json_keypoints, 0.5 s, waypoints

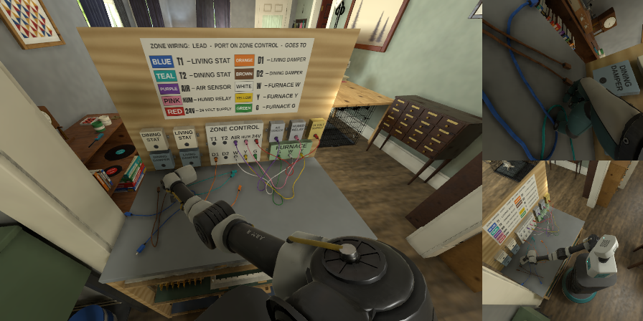R 702 -152 847, 20 -26 -94, 82 57 1, 11, tips 17 28 106, 18 64 107, 7 43 74, -10 40 66, -21 39 60. Base. Head -38 39. Camera 64 -54 1517, 61 -47 -64, -61 -79 1
{"arm": {"points": [678.2, -120.4, 960.7, 689.2, -160.8, 847.2, 714.2, -143.3, 847.5], "thumb": [17.1, 28.3, 106.2], "index": [17.6, 64.5, 107.1], "middle": [6.6, 43.3, 74.0], "ring": [-9.7, 39.9, 65.8], "little": [-21.4, 38.7, 59.8]}, "base": [0.0, 0.0, 0.000], "head": [-0.657, 0.682]}

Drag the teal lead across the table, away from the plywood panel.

{"arm": {"points": [677.0, -121.0, 955.8, 691.2, -158.9, 842.3, 708.3, -146.9, 842.4], "thumb": [17.5, 33.6, 106.4], "index": [19.1, 55.6, 108.4], "middle": [6.6, 43.3, 74.2], "ring": [-9.8, 40.1, 65.2], "little": [-21.3, 38.6, 59.9]}, "base": [0.2, -0.1, 0.000], "head": [-0.658, 0.682]}
